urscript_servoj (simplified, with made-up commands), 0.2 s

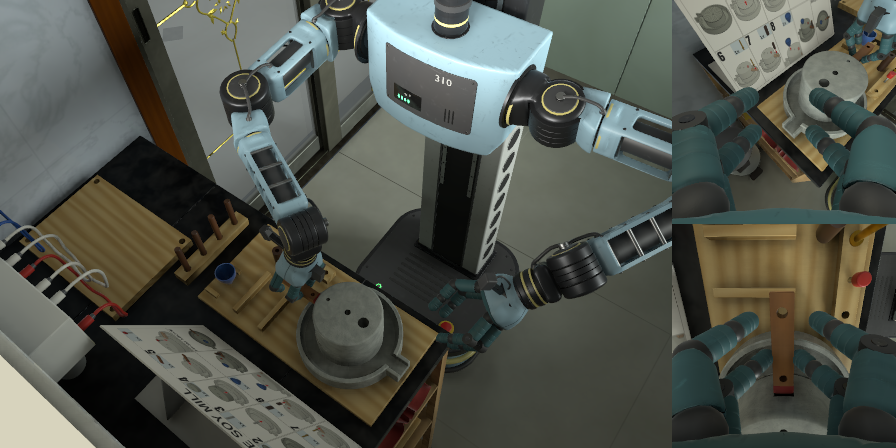R joints 88 10 -93 74 -97 96 64, 508 -36 911, 1 -20 -98, -100 1 -1, 40, tips 19 -28 131, 19 28 132, -19 14 130, -19 -17 131. L joints 74 100 -75 126 -61 34 -124, 474 270 1041, 60 -60 -53, -71 -71 0, 40, tips 19 28 131, 19 -28 131, -19 -28 131, -19 28 131. Torso joints 669. Base. Camera 891 457 1996, -41 -39 -83, -61 79 -8
right: servoj([1.5382, 0.1669, -1.6187, 1.2844, -1.6868, 1.6831, 1.1253])
right: rq_move(164)
right: set_thumb([0.019, -0.028, 0.131])
right: set_index([0.019, 0.028, 0.132])
right: set_middle([-0.019, 0.014, 0.130])
right: set_ring([-0.019, -0.017, 0.131])
left: servoj([1.2882, 1.7382, -1.3037, 2.1979, -1.0563, 0.6009, -2.1578])
left: rq_move(164)
left: set_thumb([0.019, 0.028, 0.131])
left: set_index([0.019, -0.028, 0.131])
left: set_middle([-0.019, -0.028, 0.131])
left: set_ring([-0.019, 0.028, 0.131])
set_torso([0.669])
set_base([0.000, 0.000, 0.0000])

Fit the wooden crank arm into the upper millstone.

right: servoj([1.5396, 0.1420, -1.6223, 1.2689, -1.6938, 1.6827, 1.1355])
right: set_index([0.019, 0.028, 0.131])
right: set_middle([-0.019, 0.002, 0.125])
right: set_ring([-0.019, -0.003, 0.126])
left: servoj([1.2881, 1.7379, -1.3032, 2.1978, -1.0577, 0.6017, -2.1566])
left: rq_move(165)
